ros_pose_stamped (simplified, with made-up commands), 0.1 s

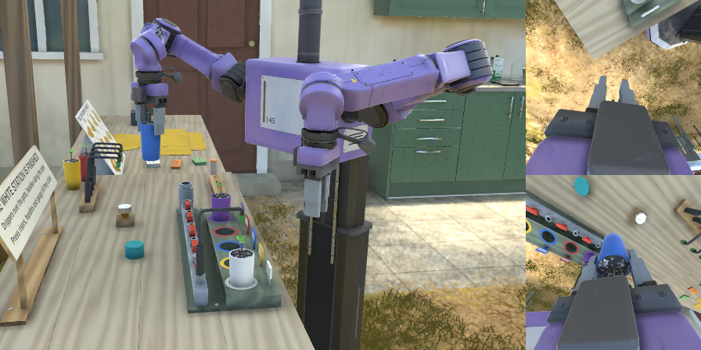R 396 -253 301, 0 -1 -100, 11 -99 1, 55. L 474 375 259, 0 0 -100, -96 -27 0, 26. Base. Camera 1311 1013 626, -70 -65 -28, -69 73 2
right_pose: {position: {x: 0.3962, y: -0.2527, z: 0.3013}, orientation: {x: 0.998, y: 0.057, z: -0.002, w: 0.004}}
right_gripper: {position: 0.0547}
left_pose: {position: {x: 0.4737, y: 0.3753, z: 0.2586}, orientation: {x: -0.795, y: 0.606, z: -0.001, w: 0.001}}
left_gripper: {position: 0.0257}
base: {forward: 0.0000, left: 0.0000, turn_left: 0.000}

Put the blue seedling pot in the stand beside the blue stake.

right_pose: {position: {x: 0.3887, y: -0.1751, z: 0.2709}, orientation: {x: 0.997, y: 0.083, z: 0.000, w: -0.002}}
right_gripper: {position: 0.0518}
left_pose: {position: {x: 0.4737, y: 0.3759, z: 0.2583}, orientation: {x: -0.795, y: 0.606, z: -0.001, w: 0.001}}
base: {forward: 0.0001, left: 0.0000, turn_left: 0.000}
